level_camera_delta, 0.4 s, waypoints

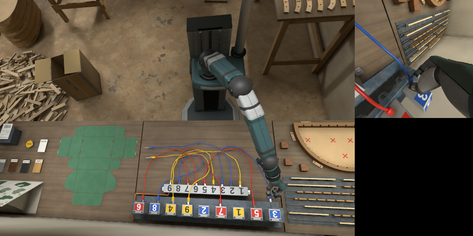R 297 1227 50, -37 66 -65, 92 34 -17, 0, tips 13 39 124, 15 63 125, 7 45 63. Base. Camera 1388, -13 92 37, 99 14 0

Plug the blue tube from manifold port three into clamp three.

R498502500500500500499t501506498i501493498m500500500 B500500500
